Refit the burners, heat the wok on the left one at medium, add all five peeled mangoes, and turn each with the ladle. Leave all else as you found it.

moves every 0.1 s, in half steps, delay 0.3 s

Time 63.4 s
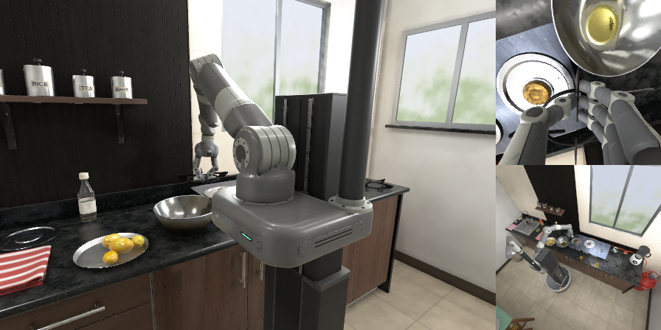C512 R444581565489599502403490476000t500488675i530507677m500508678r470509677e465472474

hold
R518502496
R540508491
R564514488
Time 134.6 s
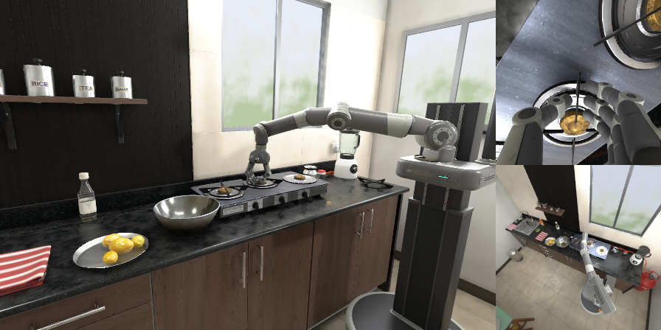C512 R510596607491599508404490527020t500476676i530520678m500520678r470521678e599506551

R502488500t500496500i500504500m500505500r500504500
R502464500i500504500
R512448502500502500500
R528450507500504500500
R552464515500508500500e511438472
R575484522498516500500
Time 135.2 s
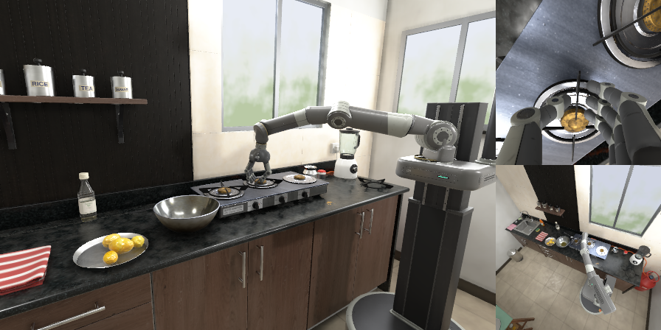C512 R511593607491599508404489527027t500474676i530524678m500524678r470524678e599504551

R595496527498518500500
R611498533500516500500
R619498535500514498500
R619498533498512498500
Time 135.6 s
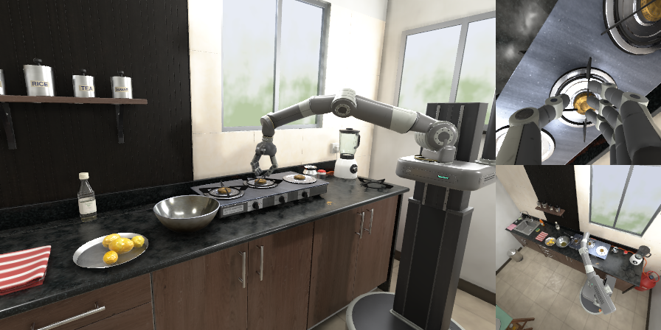C512 R522585610491599508407489534030t500473676i530525678m500526678r470525678e602490545

R617500533498512498500e532448501
R621500535498514498500e532454503
R623500535498516500500
R627500537500518500500
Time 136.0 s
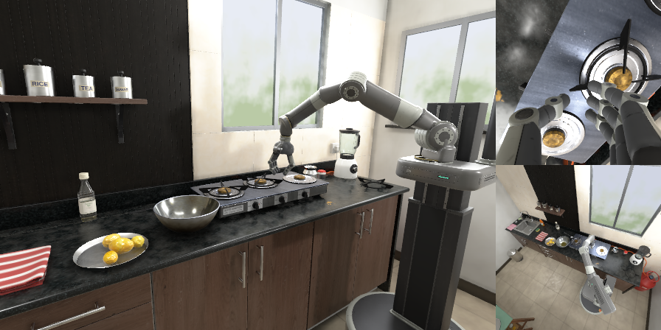C512 R547585618491599509411488544030t500472676i530525678m500526678r470525678e610473543

R627500537500518498500
R627500535498518498500
R625500535498518500500
R625498537498518500500e533476529
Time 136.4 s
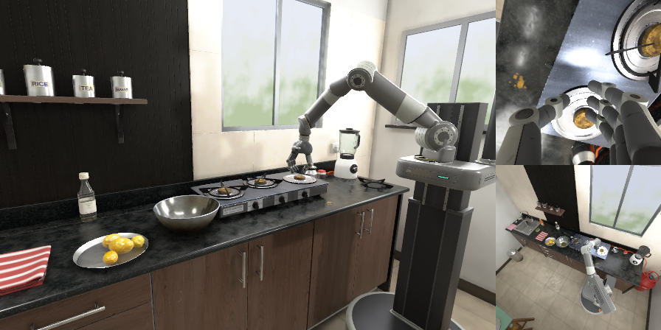C512 R575585626492599509417488555030t500472676i530525678m500526678r470525678e618463546

R625498537498516498500
R621500535498514498500
R623504535498514500500
R625506537500514500500
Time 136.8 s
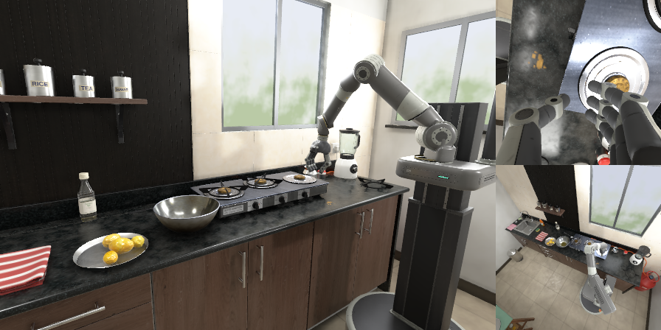C512 R603585634492599509426488566030t500472676i530525678m500526678r470525678e627455552

R619510535500516500500
R603514529498516500500
R579516522500514500500
R552516513500510500500e505512524
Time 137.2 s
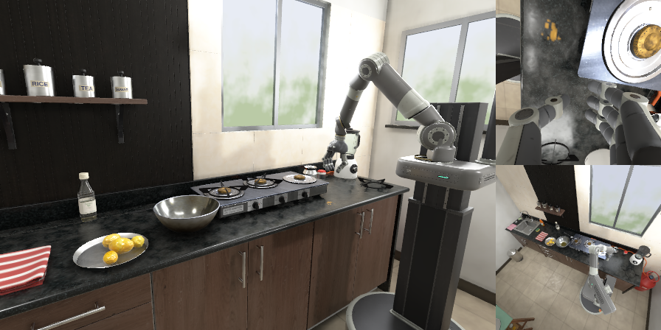C512 R631586642493599509434489574030t500472676i530525678m500526678r470525678e636452562

R528510507500506498500e496512514
R510504504
hold
hold
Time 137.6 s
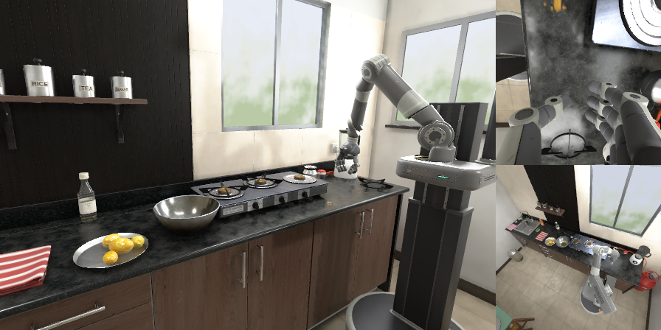C512 R649589647493599509442489580030t500472676i530525678m500526678r470525678e641453570

hold
B494500500
B484500500
B472500500
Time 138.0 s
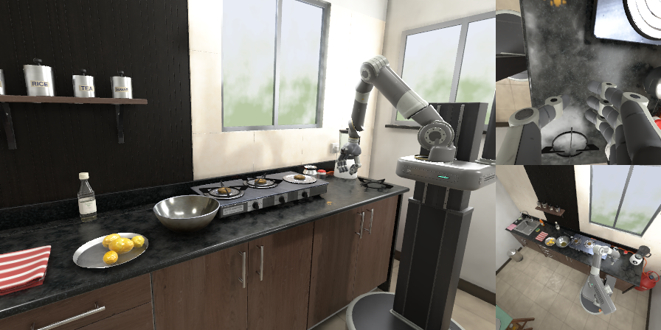C512 R650590648494599509442489581030t500472676i530525678m500526678r470525678e640453571

B461500500
B452500500
R502500500 B445500501
B440500501
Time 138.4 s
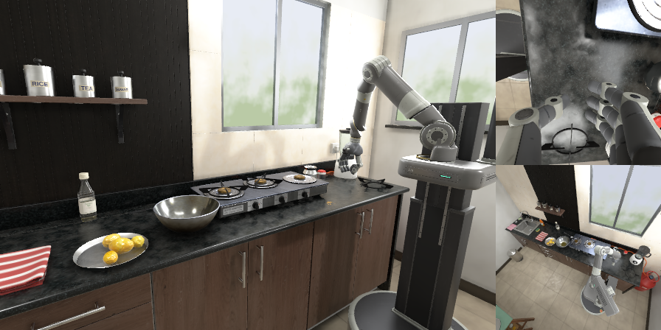C512 R656590651495599509442489581030t500472676i530525678m500526678r470525678e646453575

B437500501
B438500500
B441500500
B446500501
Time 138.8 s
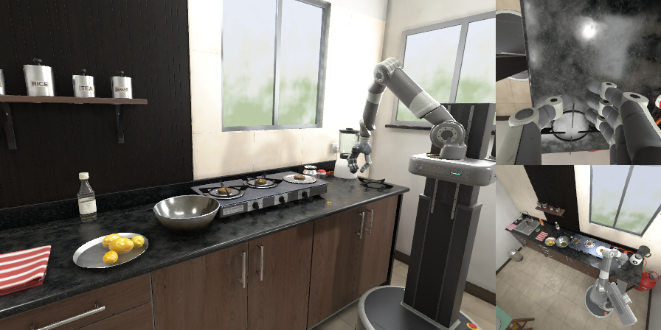C512 R676590665494599509442489581030t500472676i530525678m500526678r470525678e666453588

B454500501
B464500500
B474500500
B486500500
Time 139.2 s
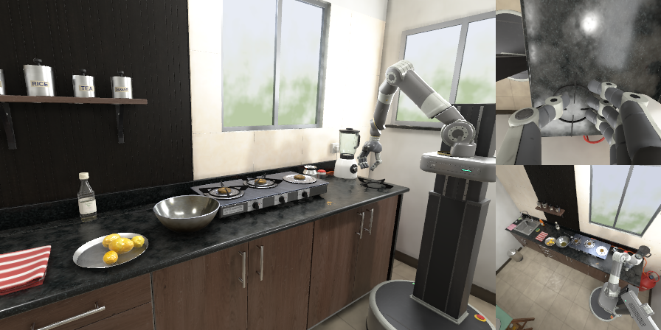C512 R695590678494599509442489581030t500472676i530525678m500526678r470525678e688453602

hold
hold
hold
hold
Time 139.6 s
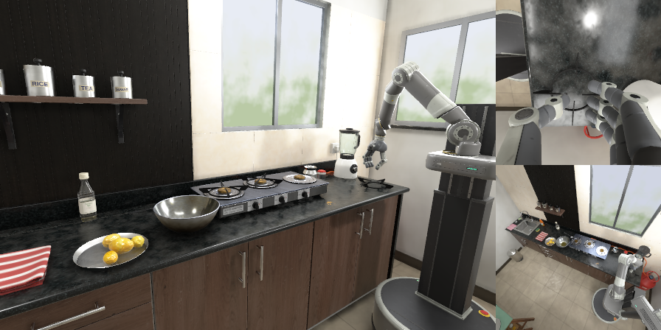C512 R708590686494599509442489581030t500472676i530525678m500526678r470525678e698453609

hold
hold
hold
hold
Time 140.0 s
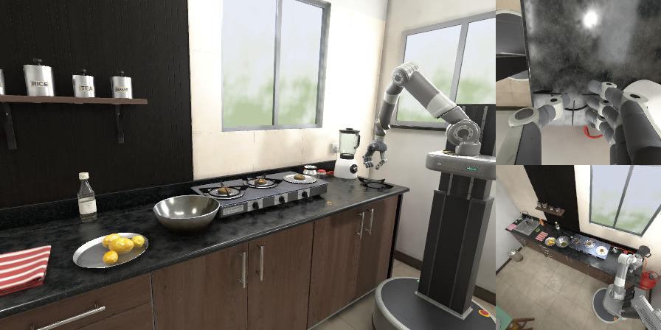C512 R708590686494599509442489581030t500472676i530525678m500526678r470525678e698453609

hold
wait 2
R494516498500502500500
R486536496500504500500
R478556493500504500500
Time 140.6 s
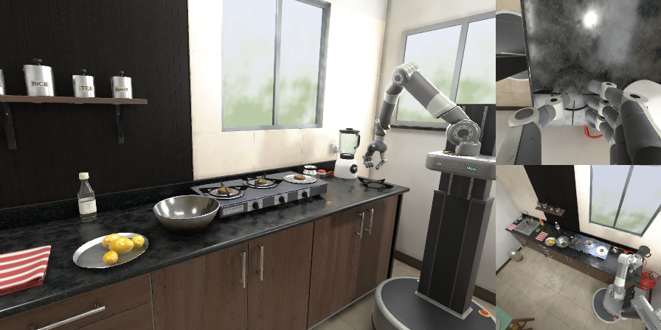C512 R708590686494599509442489581030t500472676i530525678m500526678r470525678e698453609

R476568491500506500500
R480566491500506500500
R486558494
R492550496500502502500
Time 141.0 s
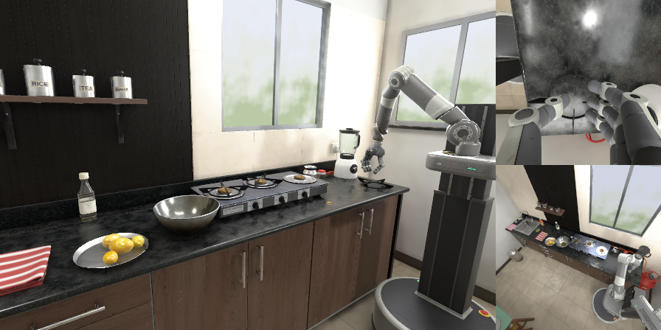C512 R704599685495599509444490583030t500472676i530525678m500526678r470525678e695457611

R494544498
R498538498
R500530500502500500500
R500518500
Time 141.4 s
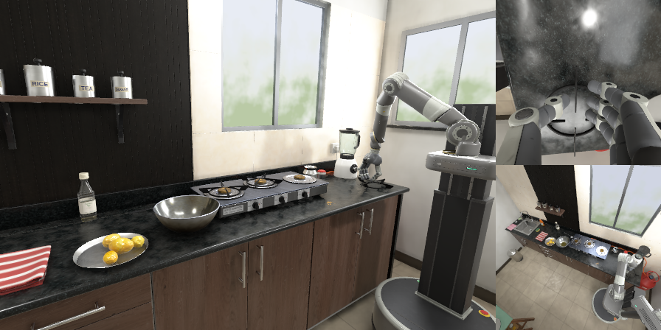C512 R701612683495600508447490584030t500472676i530525678m500526678r470525678e691465617

hold
hold
Rt500504500i500496500m500496500r500495500
Ri500495500m500495500r500494500
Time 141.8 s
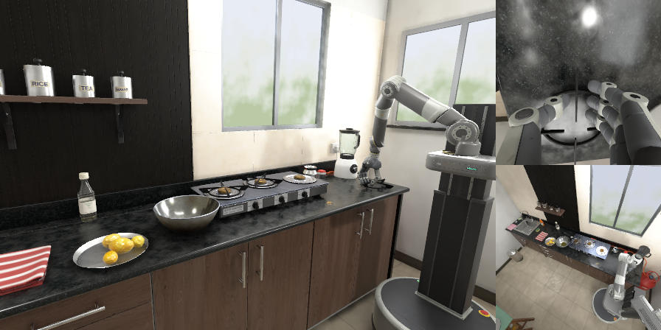C512 R701618684495599509447490584030t500472676i530525678m500526678r470525678e691469621

Rt500504500i500495500m500495500r500494500
Rt500504500i500495500m500495500r500494500
Rt500504500i500495500m500495500r500494500
Rt500504500i500495500m500495500r500494500
Rt500504501i500495500m500495500r500494500
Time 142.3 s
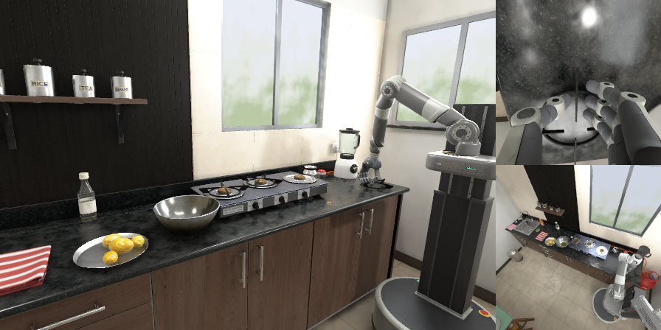C512 R701618683495599509447489584022t500476676i530521678m500521678r470520678e691469621

Rt500504501i500495500m500495500r500494500
Rt500505500i500495500m500495500r500494500
Rt500506500i500494500m500495500
Rt500506500i500494500m500495500
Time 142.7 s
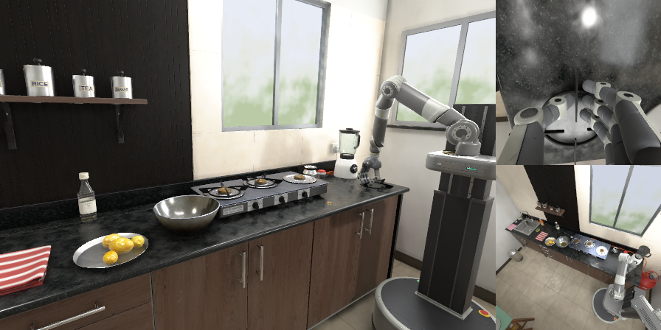C512 R701618683495599509447489584013t500480676i530516678m500516678r470514679e691469621

Rt500502499i500499499m500500499r500498499
Rt500510495i500496498m500496498r500492497
Rt500520489i500491495m500491495r500486493
Rt500527485i500486494m500487494r500482492
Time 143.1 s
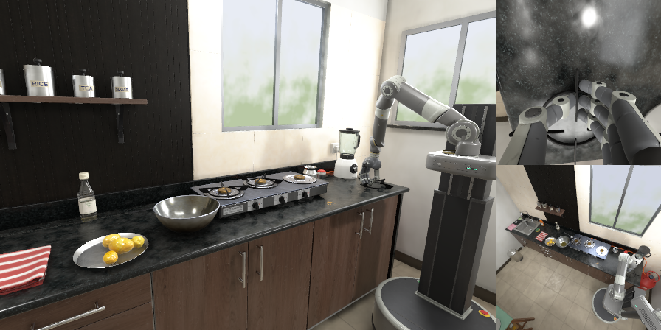C512 R701618683495599509447490584002t500485677i530509678m500510678r470509679e691469621

Ri500487494r500483492
Ri500487494m500488495r500483492
Ri500487494
hold
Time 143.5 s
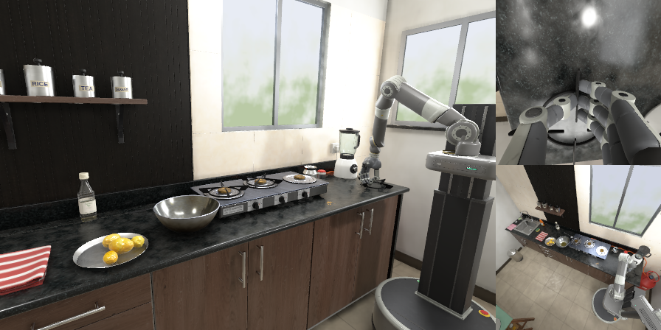C512 R701618683495599509447490584000t500487675i530508677m500508677r470507678e691469621

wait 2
R500476498502500498500
R500452496504500494500
R500438488504500494500
R501432476502498494500e492462440
R503424460502496496500e502448428
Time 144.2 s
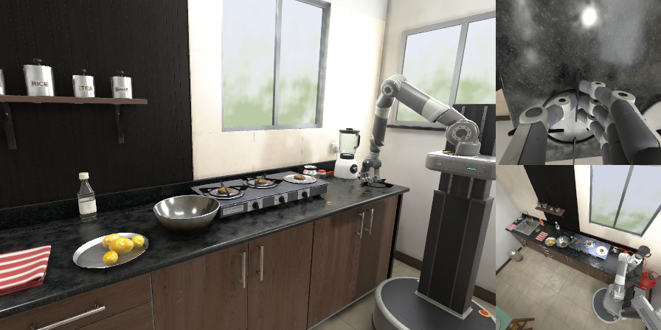C512 R701614683495599510447489584000t500487675i530507677m500508677r470507678e691468619

R502416444500494498500
R492418436500492498500
R476428435500492498500
R448446439500492498500
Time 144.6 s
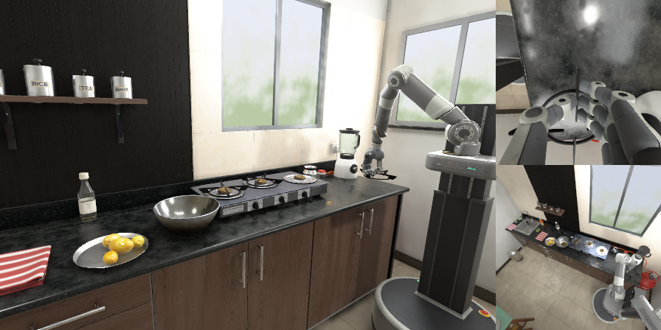C512 R701599676497599512444489582000t500487675i530507677m500508677r470507678e691457606

R422460442498492496500
R403474447498492496500
R395484455500492498500
R395494459500494498500e463520447
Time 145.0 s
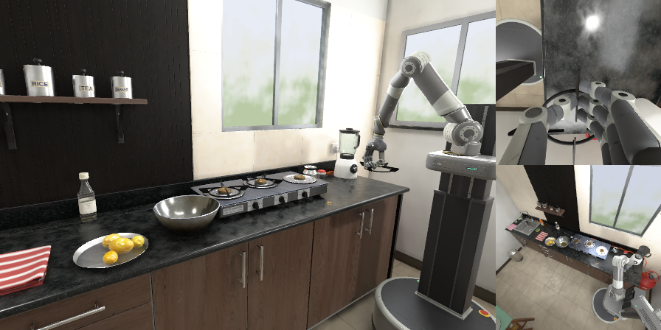C512 R693584662496599512439488579000t500487675i530507677m500508677r470507678e697445588

R397496463500494500500e459524453
R395498463500494500500e463526459
R393498463500492500500
R393498463502492500500
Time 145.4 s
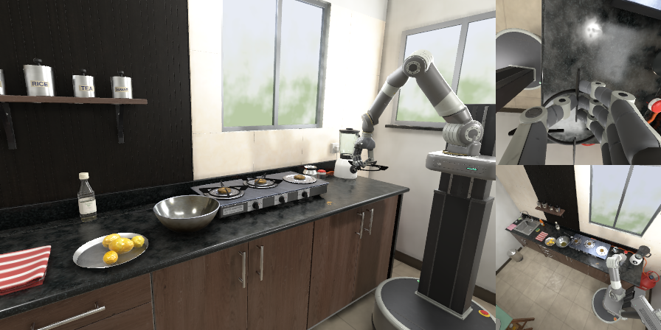C512 R670581652497599511435490576000t500487675i530507677m500508677r470507678e691446574

R393498463502494500500
R395500463500494500500
R393498463500492500500
R393498463502492500500
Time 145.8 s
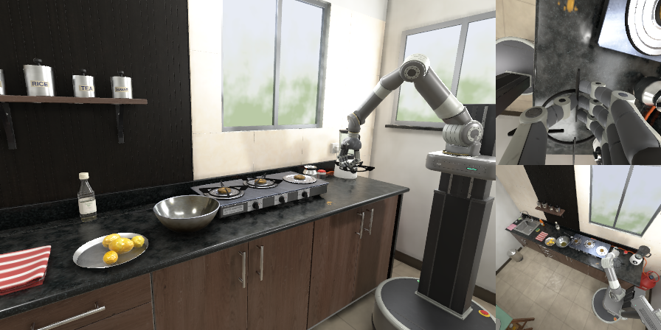C512 R646581644497599511431490572000t500487675i530507677m500508677r470507678e683452566

R393498463502494500500t500525487r500482491e465544475
R395498465500494500500e462546483
R393498469500492502500e464548491
R393498477502492502500
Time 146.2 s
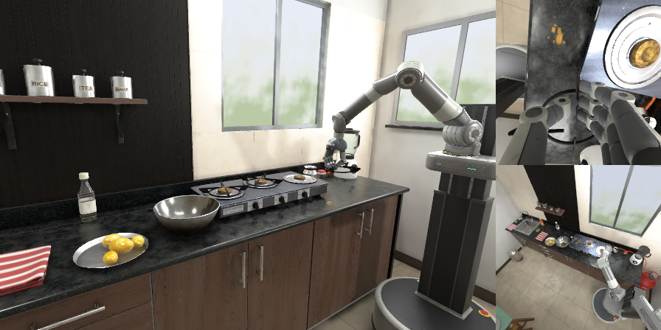C512 R625581637496599511428490569000t500487675i530507677m500508677r470507678e675460560

R390498483502494500500
R390498497500494500500
R394500511500492502500
R407498522502492502500
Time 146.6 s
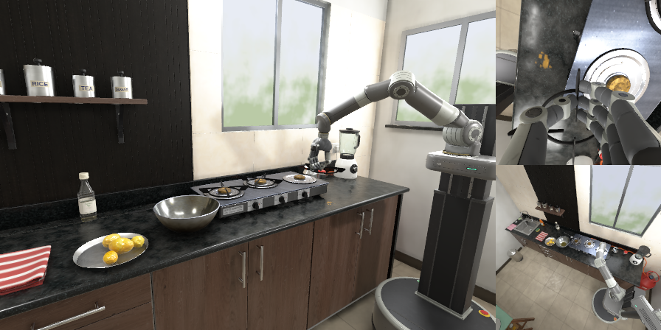C512 R598581629496599511424490564000t500487675i530507677m500507677r470507678e667472558

R423496528502494502500
R437496530500496502500
R451498529500496502500
R469498521
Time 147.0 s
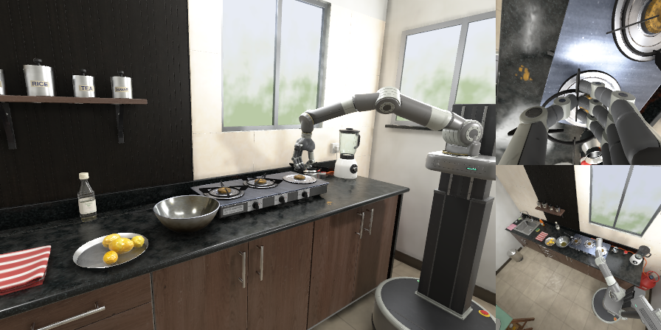C512 R575581631496599510421491560000t500487675i530507677m500507677r470507678e658488568

R490498510
hold
hold
hold
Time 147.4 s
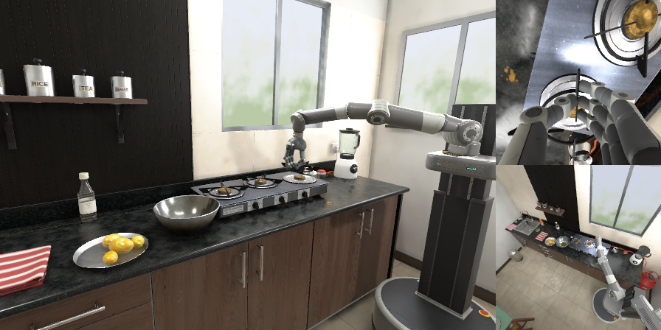C512 R566582636495599510420491559000t500487675i530507677m500507677r470507678e656502582

hold
R500496500
hold
hold
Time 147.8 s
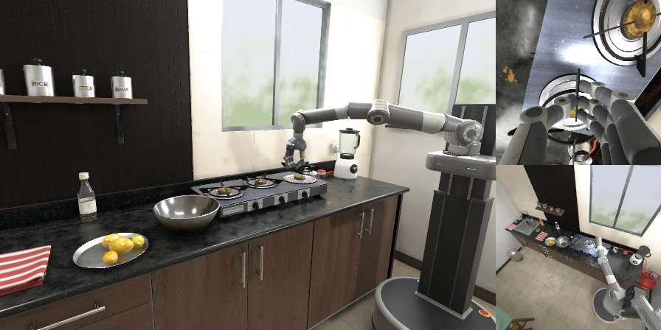C512 R566582636495599510420490559000t500487675i530507677m500507677r470507678e656501582

hold
hold
R504496500
hold
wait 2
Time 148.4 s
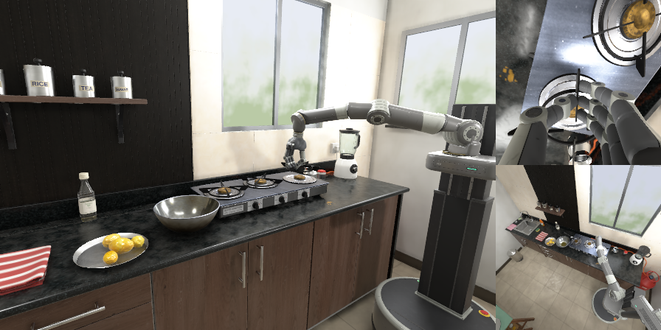C512 R566581637494599510420490559000t500487675i530507677m500507677r470507678e656502582

R504518502
R510536504502500498500
R510540502
R506534502502500500500
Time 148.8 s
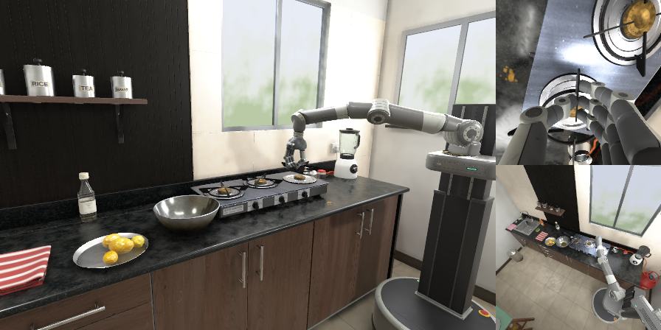C512 R566581637494599510420490559000t500487675i530507677m500507677r470507678e656501582

R504530500
R502526500
R502524500
R502522500i500488495m500488494r500481490
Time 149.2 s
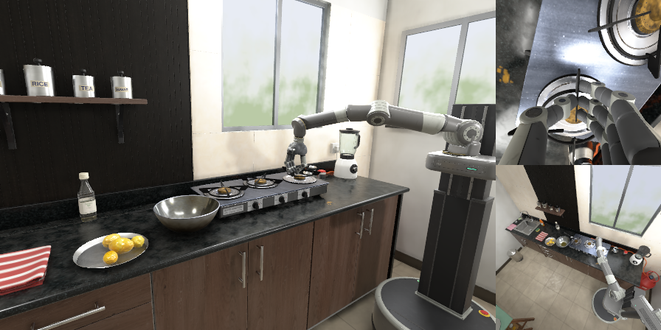C512 R568590637495599510420490559000t500487675i530507677m500507677r470507678e655503581

hold
R500502500
hold
hold
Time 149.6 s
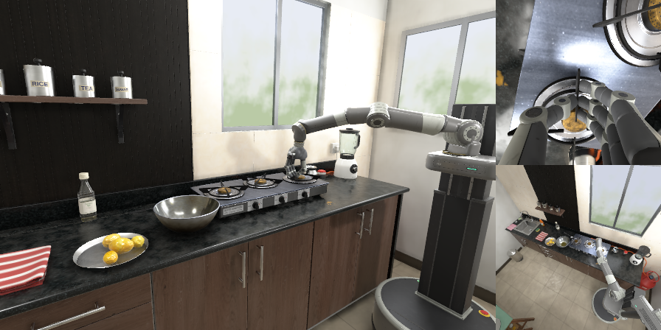C512 R568596637495599510420490559000t500487675i530507677m500507677r470507678e655506581

hold
R502498500500500500500t500519491i500491496m500491496r500486493
Rt500507498i500497499m500497499r500495498
Rt500499500i500501500m500501500r500501500
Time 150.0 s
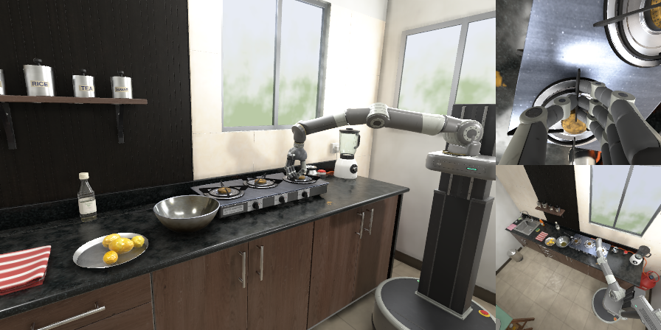C512 R568597637495599510420490559000t500487675i530507677m500507676r470507678e655506581

Rt500498500i500502500m500502500r500502500
Rt500497500i500503500m500503500r500503500
Rt500497500i500504500m500504500r500504500
R500500500t500490499i500511500m500510500r500512499
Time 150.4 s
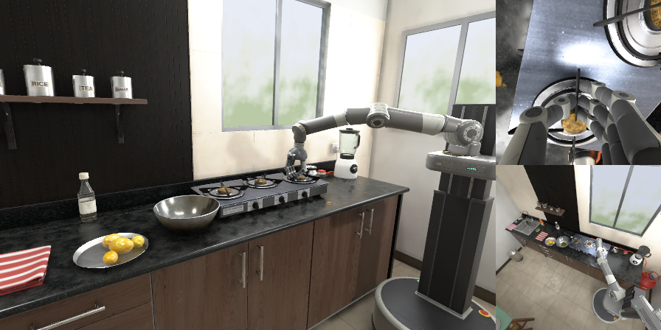C512 R568596637494599510420490559000t500486676i530508677m500508677r470508679e655506581

Rt500493500m500510501
Ri500507501
Ri500503501
hold
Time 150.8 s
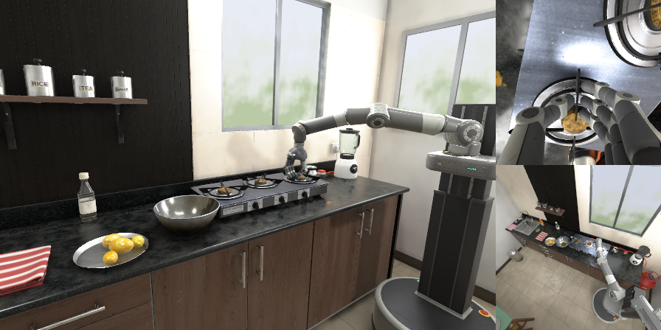C512 R568596637495599510420490559009t500481676i530514677m500513677r470513678e655506581

Ri500501500
R500496500t500496500i500505500m500505500r500504500
R500478500
R502456500500498500500t500496500r500504500
R514448502502492498500t500491500i500509500m500509500r500509500
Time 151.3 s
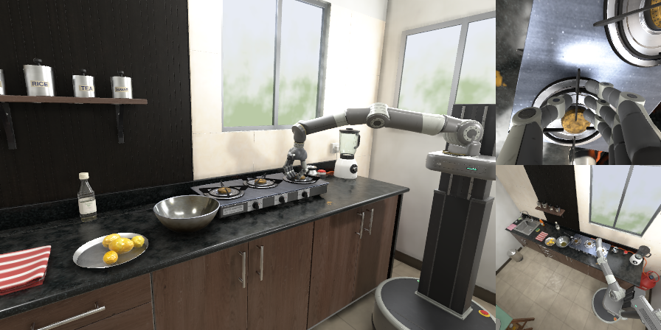C512 R568596637495599510420490559021t500476676i530521678m500521678r470521678e655506581

R526452505504484496500
R538468507508466494500e509450466
R548484507512450492500
R560494510516448492500t500498500
